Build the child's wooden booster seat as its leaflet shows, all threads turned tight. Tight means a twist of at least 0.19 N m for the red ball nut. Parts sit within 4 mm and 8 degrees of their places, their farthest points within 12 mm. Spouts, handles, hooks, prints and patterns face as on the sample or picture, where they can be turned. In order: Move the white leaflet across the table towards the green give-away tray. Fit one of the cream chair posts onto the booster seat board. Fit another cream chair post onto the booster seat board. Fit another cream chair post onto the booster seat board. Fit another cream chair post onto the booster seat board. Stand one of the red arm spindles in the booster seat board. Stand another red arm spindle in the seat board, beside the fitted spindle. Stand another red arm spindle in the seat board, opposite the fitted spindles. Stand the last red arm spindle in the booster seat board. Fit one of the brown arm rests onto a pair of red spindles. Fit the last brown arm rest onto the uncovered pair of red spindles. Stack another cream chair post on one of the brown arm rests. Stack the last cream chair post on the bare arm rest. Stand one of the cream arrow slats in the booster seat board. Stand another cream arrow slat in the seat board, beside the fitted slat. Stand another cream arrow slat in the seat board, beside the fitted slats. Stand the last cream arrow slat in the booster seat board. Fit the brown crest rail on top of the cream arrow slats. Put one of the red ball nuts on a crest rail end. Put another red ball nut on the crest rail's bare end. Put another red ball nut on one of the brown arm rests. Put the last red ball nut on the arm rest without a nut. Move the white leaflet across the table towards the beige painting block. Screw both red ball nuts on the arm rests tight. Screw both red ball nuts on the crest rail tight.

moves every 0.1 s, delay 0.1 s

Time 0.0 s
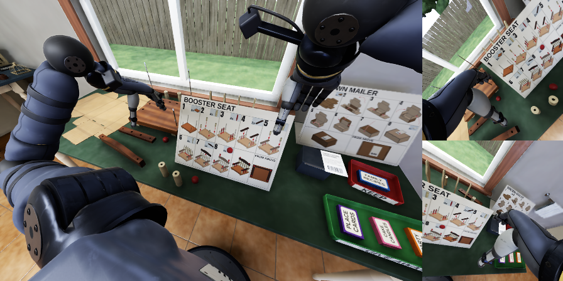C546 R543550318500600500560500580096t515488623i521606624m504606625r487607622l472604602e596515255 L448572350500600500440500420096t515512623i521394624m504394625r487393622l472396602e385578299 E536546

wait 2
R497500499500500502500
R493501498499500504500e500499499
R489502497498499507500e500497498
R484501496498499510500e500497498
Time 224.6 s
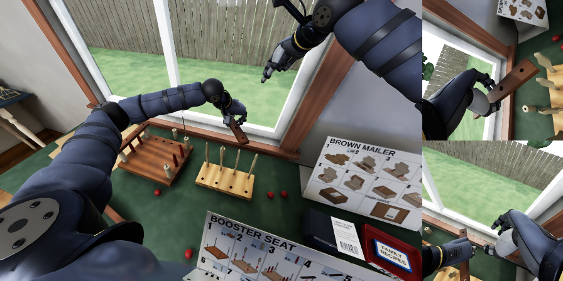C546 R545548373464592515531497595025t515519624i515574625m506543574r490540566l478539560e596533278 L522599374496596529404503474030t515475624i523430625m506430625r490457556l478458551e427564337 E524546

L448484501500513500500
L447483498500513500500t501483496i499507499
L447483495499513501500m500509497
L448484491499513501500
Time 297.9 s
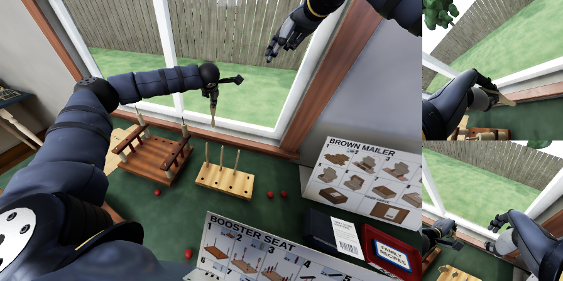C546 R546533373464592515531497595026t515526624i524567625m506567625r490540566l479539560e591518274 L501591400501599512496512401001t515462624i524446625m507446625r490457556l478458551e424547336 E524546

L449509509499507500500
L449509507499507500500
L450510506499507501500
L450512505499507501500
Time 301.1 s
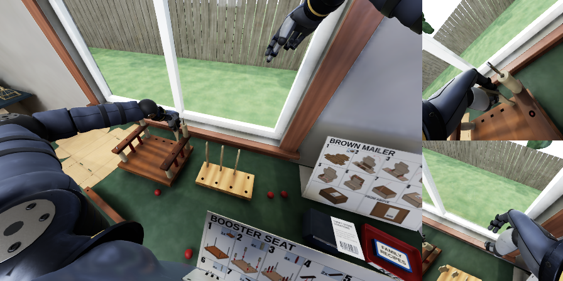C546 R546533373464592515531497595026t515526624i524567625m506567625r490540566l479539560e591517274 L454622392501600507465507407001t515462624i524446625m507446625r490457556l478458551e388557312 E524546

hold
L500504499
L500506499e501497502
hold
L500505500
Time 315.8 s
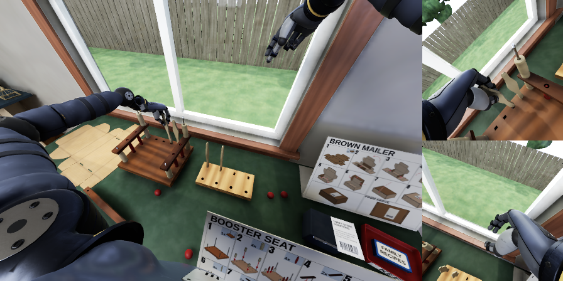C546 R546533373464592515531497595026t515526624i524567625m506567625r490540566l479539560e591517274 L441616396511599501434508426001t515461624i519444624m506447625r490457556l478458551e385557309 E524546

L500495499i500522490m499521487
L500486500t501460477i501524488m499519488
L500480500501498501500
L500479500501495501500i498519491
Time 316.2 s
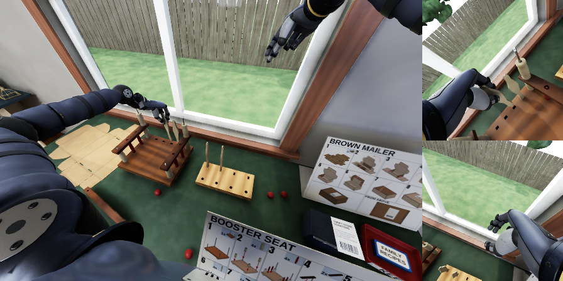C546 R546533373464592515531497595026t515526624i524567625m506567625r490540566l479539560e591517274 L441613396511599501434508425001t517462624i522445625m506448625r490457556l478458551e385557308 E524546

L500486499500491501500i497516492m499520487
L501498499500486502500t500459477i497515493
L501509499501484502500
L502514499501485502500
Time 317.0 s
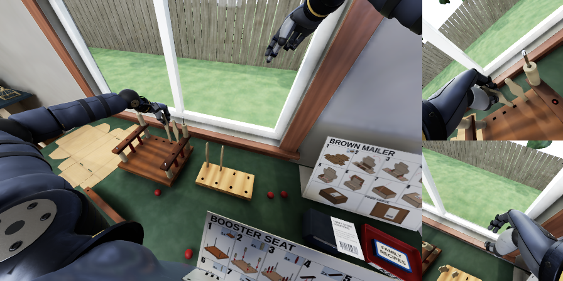C546 R546533373464592515531497595026t515526624i524567625m506567625r490540566l479539560e591517274 L441616396506600505460508409002t515462624i524445625m505446626r490457556l478458551e383556307 E524546

Li496517492
hold
Lt502461478i497519491
Li499522489
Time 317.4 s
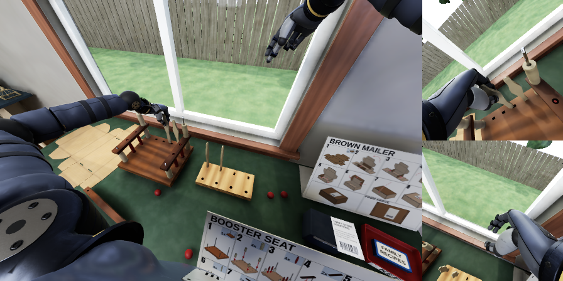C546 R546533373464592515531497595026t515526624i524567625m506567625r490540566l479539560e591517274 L442616396506600506460508409001t515461624i522444625m505446626r490457556l478458551e384557307 E524546

Li498519491
L499500500500501500500t504460477i494507497m499523486
L499500500500502499500t506460477i496510495
L500500500500502498500i498516492
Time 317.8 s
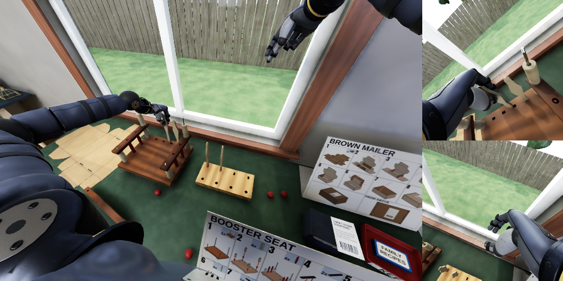C546 R546533373464592515531497595026t515526624i524567625m506567625r490540566l479539560e591517274 L441617396507600505459508409001t511461624i524446625m506444626r490457556l478458551e383557306 E524546

L500500500499502498500t507461479i497516493m499525485
L499500499499502498500
L500500499500502498500t508461478i496513494
L500500500500502499500i494509495m499525484
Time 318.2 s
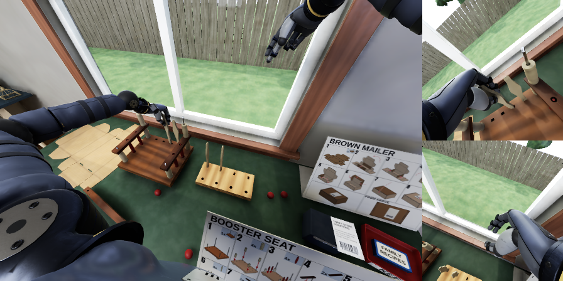C546 R546533373464592515531497595026t515526624i524567625m506567625r490540566l479539560e591517274 L441617396510599504456509410001t511462624i527448624m506444626r490457556l478458551e383557306 E524546

L500501500499502499500
L500504500t509460477i495512494
L500506500t509461478i496516492
L500507499i496518492
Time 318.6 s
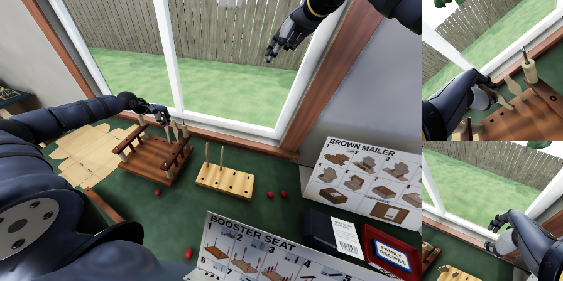C546 R546533373464592515531497595026t515526624i524567625m506567625r490540566l479539560e591517274 L441618396511599503455508411001t512461624i524444625m505444626r490457556l478458551e384557307 E524546

L500506499
L500507499i493514494
Li492511495
hold
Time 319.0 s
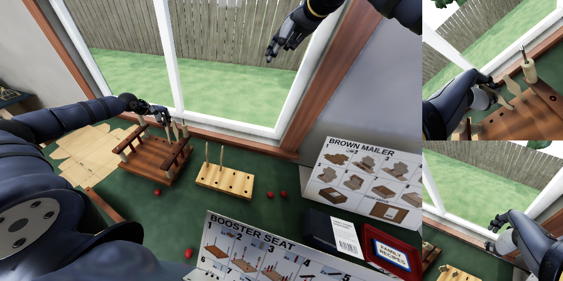C546 R546533373464592515531497595026t515526624i524567625m506567625r490540566l479539560e591517275 L442618397512599504455509411001t512461624i525445625m505444626r490457556l478458551e384557307 E524546

Lt510461478i495517492
L499506499
L499503499
L499500500
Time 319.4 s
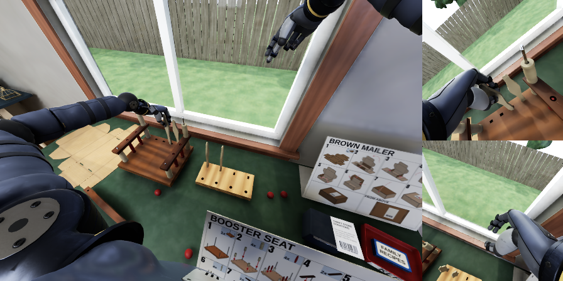C546 R546533373464592515531497595026t515526624i524567625m506567625r490540566l479539560e591517274 L442618397512599504455509411001t514461624i528445625m506445626r490457556l478458551e384557307 E524546

L499497500
L500495500
L500495499
hold
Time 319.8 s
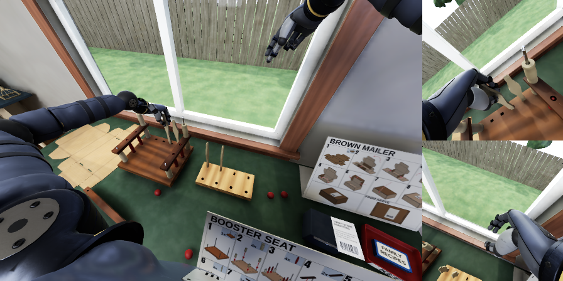C546 R546533373464592515531497595026t515526624i524567625m506567625r490540566l479539560e591517274 L441617396511599503455508411001t514461624i528446625m506445626r490457556l478458551e383557306 E524546

Lt510461478i492517492
hold
Li492518491
hold
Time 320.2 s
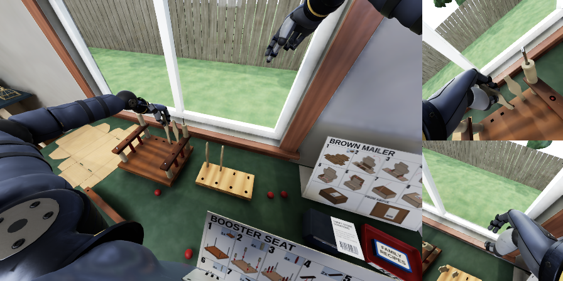C546 R546533373464592515531497595026t515526624i524567625m506567625r490540566l479539560e591517274 L441617396511599503455508411002t515461624i526445625m505445626r490457556l478458551e383557306 E524546

L501499500501499500500
L501499500501498500500
L500500500501497500500t510460477i491519490
L500501500501497499500
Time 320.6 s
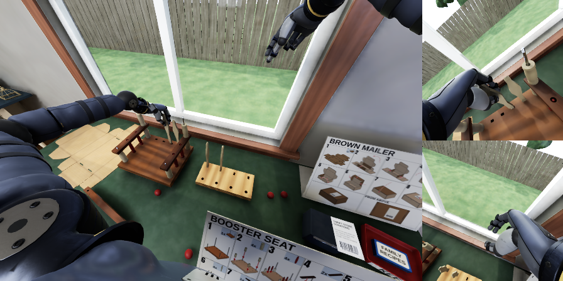C546 R546533373464592515531497595026t515526624i524567625m506567625r490540566l479539560e591517274 L442616396511599505457509410001t515462624i528445625m506445626r490457556l478458551e383557306 E524546

L500501499501496499500
L500500499501496500500
L501499500501496500500i492521489m499523485
L501500500501496500500
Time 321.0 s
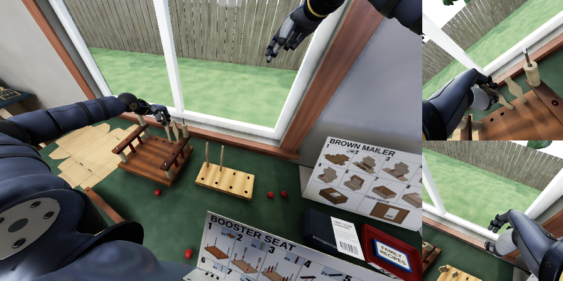C546 R546533373464592515531497595026t515526624i524567625m506567625r490540566l479539560e591517274 L442617396512599507462511408001t515461624i527445625m506445626r490457556l478458551e383557305 E524546

L500500500501497500500
L500500500501497500500
L500500499501497499500
L500500499501497499500
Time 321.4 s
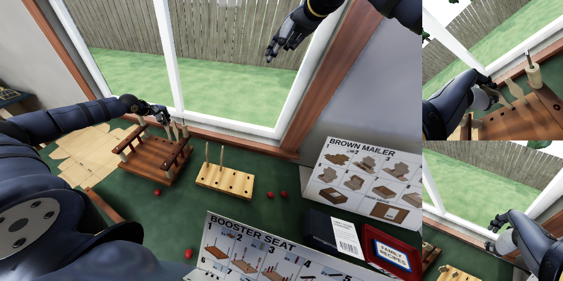C546 R546533373464592515531497595026t515526624i524567625m506567625r490540566l479539560e591517274 L442617396512599509467512406002t515462624i525444625m506446626r490457556l478458551e382557305 E524546

L500502500501498500500
L500505500
L500507499
L500507500
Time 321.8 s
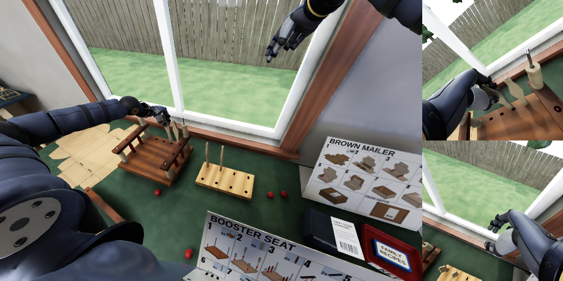C546 R546533373464592515531497595026t515526624i524567625m506567625r490540566l479539560e591517274 L442618396512599511469514406001t515462624i525444625m506446626r490457556l478458551e382557305 E524546

L500507499
hold
Lt511460477i494523488m499522486
hold
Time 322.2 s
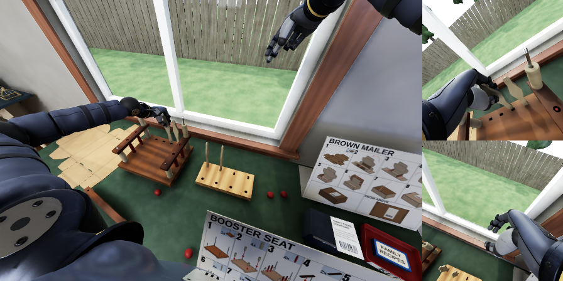C546 R546533373464592515531497595026t515526624i524567625m506567625r490540566l479539560e591517275 L442618397512599511469514406001t516461624i525444625m506446625r490457556l478458551e382557305 E524546

hold
L499503500t507460477m499519489
L499498500t500461478m499512493
L500494501t493464479i497525487m500504498
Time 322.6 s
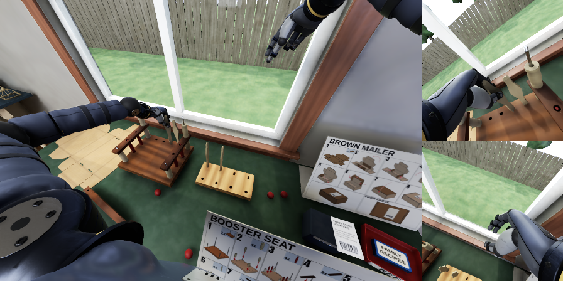C546 R546533373464592515531497595026t515526624i524567625m506567625r490540566l479539560e591517274 L442619396512599510469513406000t530457623i521443625m505460618r490457556l478458551e382557305 E524546

L500492500t489468481i497528484m501495504
L500494499t488468481m501493505
Lt486468481
hold
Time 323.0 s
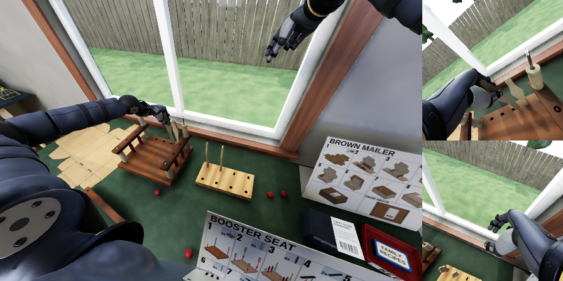C546 R546533373464592515531497595026t515526624i524567625m506567625r490540566l479539560e591517274 L442616396512599510469514406000t531455622i523442626m505461618r490457556l478458551e382557305 E524546

Lt484468481m501494504
Lt489474486i497523489m501495503
Lt495491497i499508497m500499501
Lt500501500i501499500m500499500
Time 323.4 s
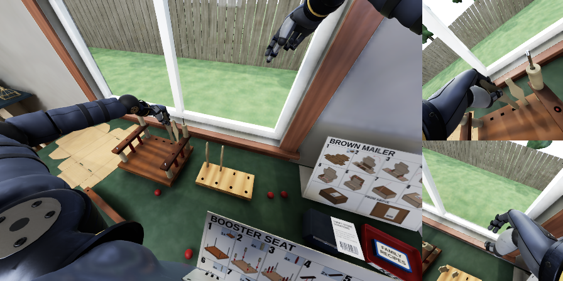C546 R546533373464592515531497595026t515526624i524567625m506567625r490540566l479539560e591517274 L442616396512599510469513406000t531455622i521441626m505461618r490457556l478458551e382557304 E524546

Lt500502500i501498500m500498500
Li501500500
hold
hold
